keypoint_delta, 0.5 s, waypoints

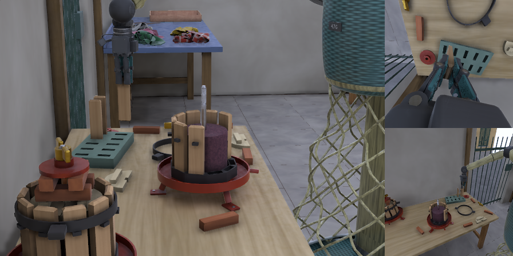R -233 402 1907, -1 100 -1, -20 -1 -98, 13. Base. Camera 1363, 0 29 96, 100 0 0

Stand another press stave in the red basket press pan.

R615417360506500487498500517 B500500500
